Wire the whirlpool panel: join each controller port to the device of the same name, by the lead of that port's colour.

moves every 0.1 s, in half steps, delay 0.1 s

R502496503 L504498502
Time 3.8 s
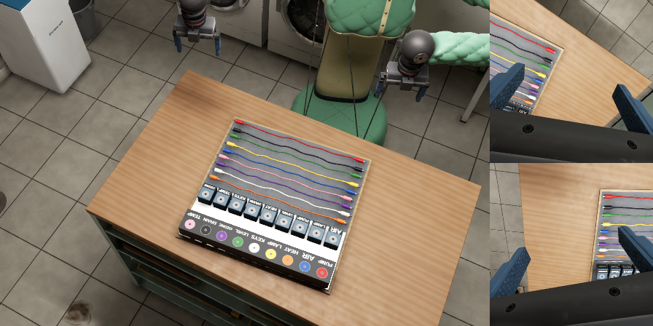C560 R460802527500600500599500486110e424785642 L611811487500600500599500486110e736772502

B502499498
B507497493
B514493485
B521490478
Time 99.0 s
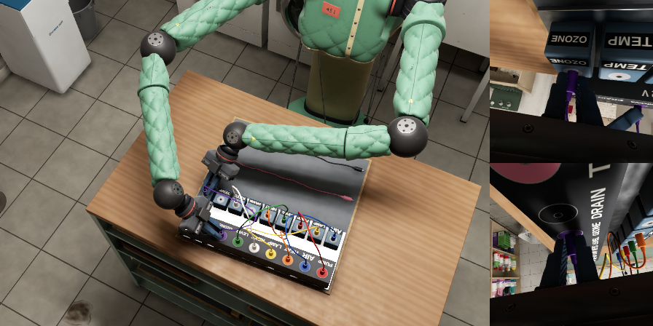C560 R477868401566569471538501592012e428810542 L463871439452569446574500433012e611802449

R504508501 L503508503
R503500503503498503515 L503498503504500496515e489496503
R503498503 L503496503
hold
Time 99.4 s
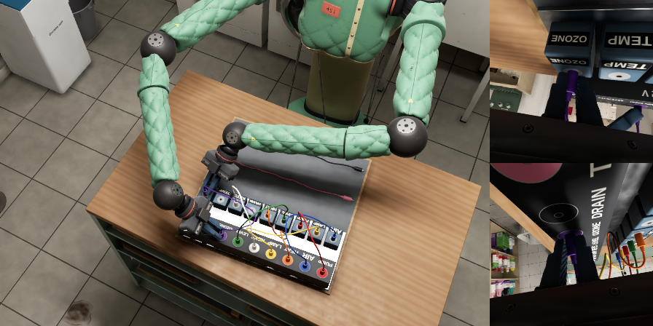C560 R476868401566570473538500593020e428810542 L463871439453570447574500433012e611802449

hold
R502486507 L506488505
R493476510 L515480514
R481462515 L524470522
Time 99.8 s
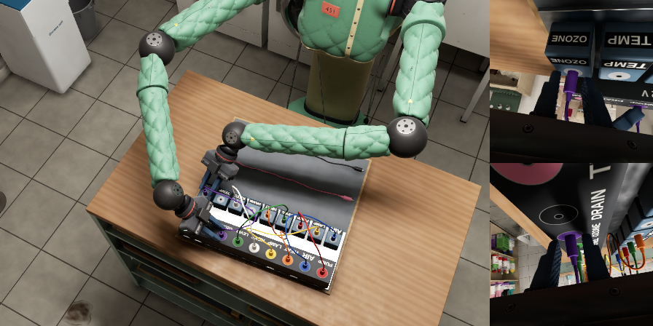C560 R476868401566570473538500593027e427808542 L463870439453571447574500433027e611800449

R470442524 L539458531
R467430535501500501500 L555452537
R470420554503502506500e477462531 L577452541501504496500e555466491
R483420569503500511500e473450538 L589456539502508489500e560454490
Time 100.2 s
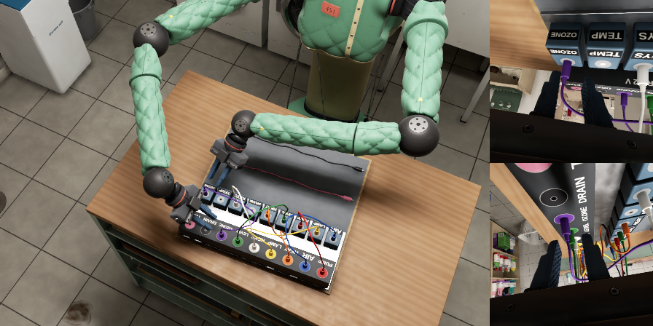C560 R470856407565571473538500593027e423804548 L472862446453571448574500433027e617797447

R493426578508500518500e475444542 L599464534505514480500e566452493
R502438583511500524500e482440538 L600470530507518471500e558452496
R510454580512500528500e488442530 L594480525507520469500e550456499
R512464579514498529500e492446523 L586484519509522467500e544458502
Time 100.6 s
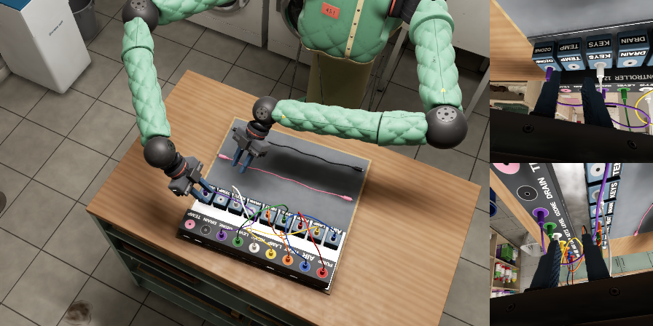C560 R468842423555580477539501592027e416790560 L492856453459579455566491425027e632785445

R516474577514498529500e497452519 L581488518509522467500e541466503
R517478579512500528500e499454518 L584490518509522467500e538470503
R522480580511500529500e501456517 L584492518509522467500e538472503
R522484580511500529500e502460513 L586492516509522467500e534476504
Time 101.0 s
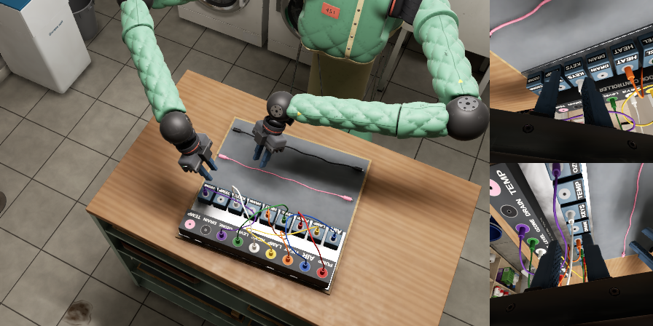C560 R471837439537592484538501592027e413778568 L508854456472589465550482415027e642776446

R524488580512500528500e505462507 L586494516507522469500e534482504
R527494580514498529500e507464504 L587496515507522469500e531482504
R526496581514498529500e508468500 L587498515509520467500
R526500581514500529500e508468500 L588498513507520466500
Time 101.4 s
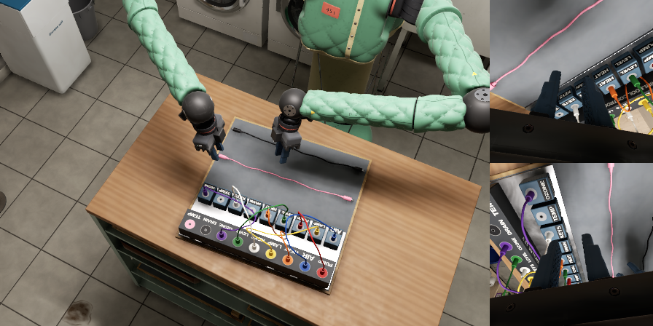C560 R476836456517598492538501593027e413768574 L526853459488595473532477408027e651769447

R527504580512500528500e510468498 L585500514507522466500
R529508581512500528500e512470492 L588502513509522467500
R529514578512500528500 L585504514507522469500
R529516575512500528500 L584504512507522469500
